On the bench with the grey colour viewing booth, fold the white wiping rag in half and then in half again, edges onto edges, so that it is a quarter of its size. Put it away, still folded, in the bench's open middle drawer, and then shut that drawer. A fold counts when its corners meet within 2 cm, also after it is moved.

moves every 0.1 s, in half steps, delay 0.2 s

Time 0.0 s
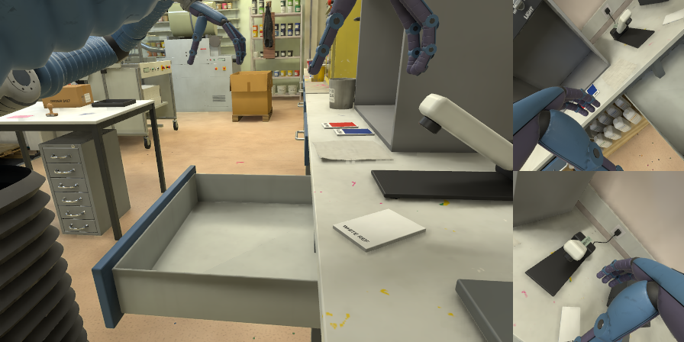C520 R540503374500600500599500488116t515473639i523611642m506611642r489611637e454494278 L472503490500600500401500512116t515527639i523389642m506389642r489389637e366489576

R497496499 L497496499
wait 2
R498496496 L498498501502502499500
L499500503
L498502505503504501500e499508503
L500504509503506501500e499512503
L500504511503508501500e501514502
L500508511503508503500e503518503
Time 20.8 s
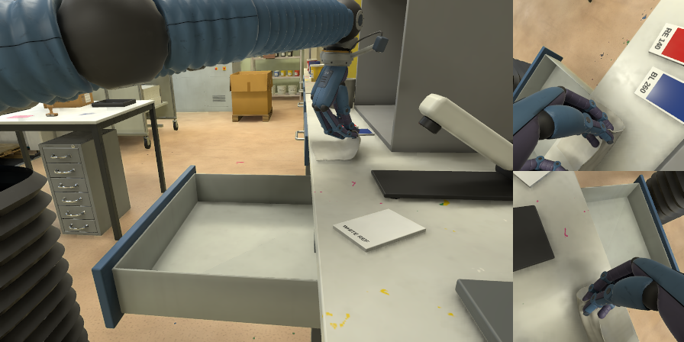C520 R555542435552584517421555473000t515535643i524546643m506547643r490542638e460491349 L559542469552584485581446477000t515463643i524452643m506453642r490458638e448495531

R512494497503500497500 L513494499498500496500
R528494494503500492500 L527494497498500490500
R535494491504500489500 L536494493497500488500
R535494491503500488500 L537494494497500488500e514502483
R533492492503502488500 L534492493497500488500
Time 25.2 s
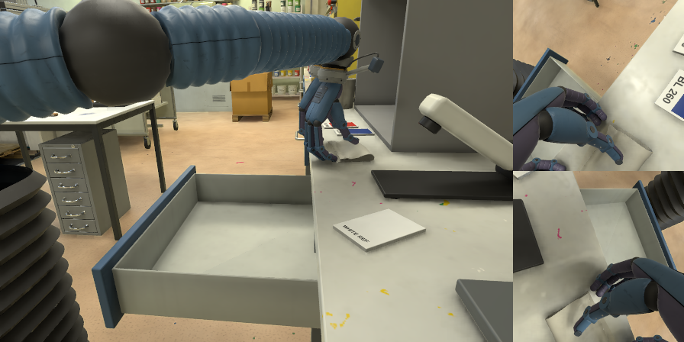C520 R550551434546587516418548470053t515507644i523575642m506575642r490575637e461495347 L550551468547587487584452477052t515492644i523425643m506425642r490424638e446499535

R487488499 L487488499
R478482499 L478482501
R476472500 L476472500
R478466501 L480464500e494490505
R483464501 L485462500e496486502
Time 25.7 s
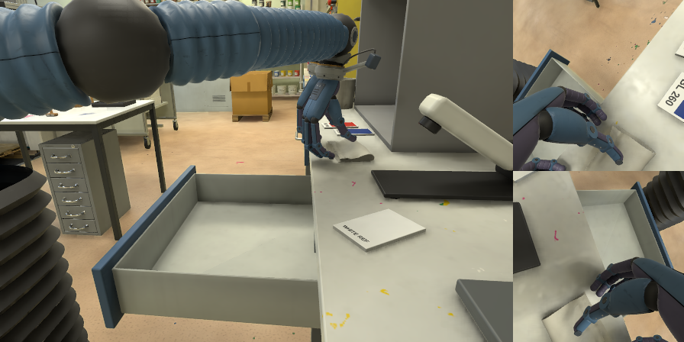C520 R548549434546587516418549470053t515508644i523575642m506575642r490576637e461494345 L548549469547587487584451477052t515492644i523425643m506425642r490424638e444498536

R488466499 L489466500
R492478497 L493478499
R497488497
hold
hold
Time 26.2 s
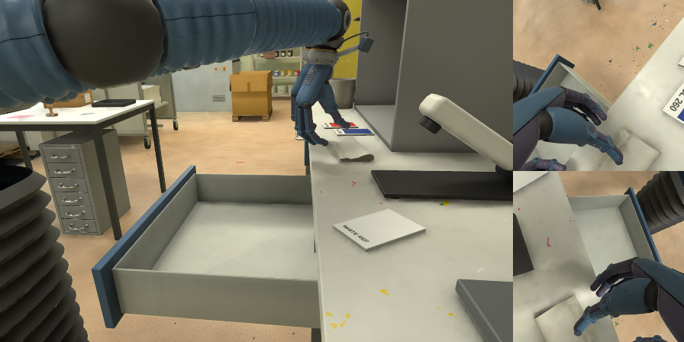C520 R544542434546587516418548470053t515508644i523575642m506575642r490576637e461490343 L545541469547587487584451477052t515492644i523425643m506425642r490424638e443495537

R481494491502500495500 L501498493500484500500
R460492483504500489500 L507500486499464503500
R436490470506500484500 L514504478499446503500
R417488463507498481500 L519506474500434500500e531504466
R405486459509498481500 L520506476498428501500e529504467
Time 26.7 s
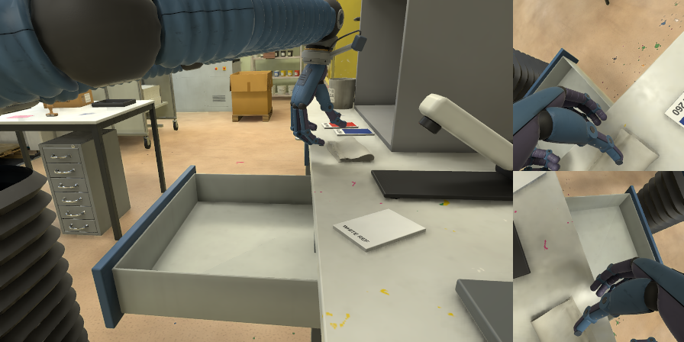C520 R541541433549585517420552471053t515508644i523575642m506575642r490576637e462489336 L546542468547588493587452488052t515492644i523425643m506425642r490424638e444495536

R401486459510498478500 L521504478498426501500e530502465
R401490459510498478500 L521508478499426503500e528510465
R401488461510500478500 L522506477498426501500e528508465
R401492459510500478500 L523512479498426501500e528508465
R402486458510498478500 L523506479498426501500e526508466
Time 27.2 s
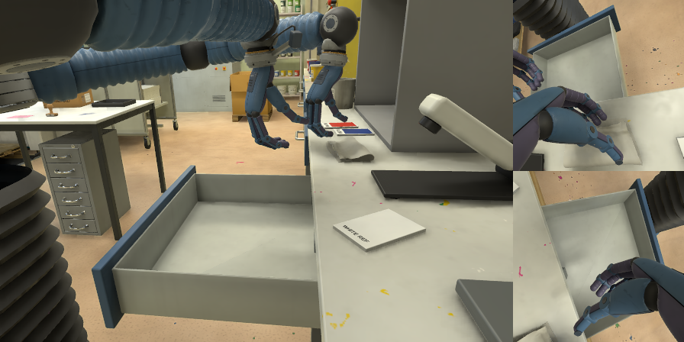C520 R517538424565572524433570474053t515508644i523575642m506575642r490576637e459483305 L551544464540589522577454545052t515492644i523425643m506425642r490424638e451495528

R402488458508498479500 L523506479499428503500e526508464
R403488460508500479500 L524508480498430501500e523506468
R403490460510500478500 L519512485498442501500e517510475
R405492459510498478500 L513518490500458500500e513512481
R408490462508498479500 L507518492500478500500
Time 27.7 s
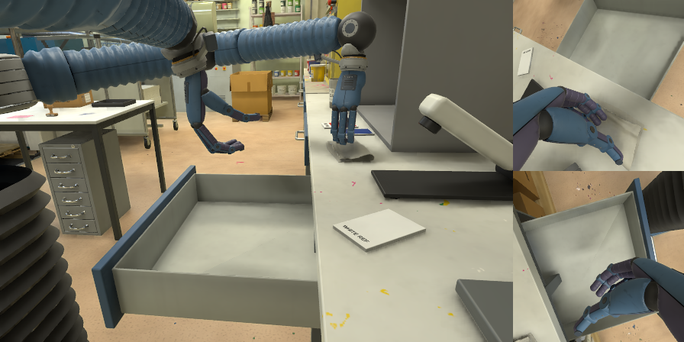C520 R492534413579554529450584481053t515508644i523575642m506575642r490576637e453478286 L557548459515590541532456584052t515492644i523425643m506425642r490424638e457496520

R416492465507500481500 L501518497499494498500
R438492473505500487500 L497510503499514498500
R459494481503500492500 L497504508500530500500
R480496489502500495500 L497502512500544500500i501498500
L498502514502554499500i501497500e505508496
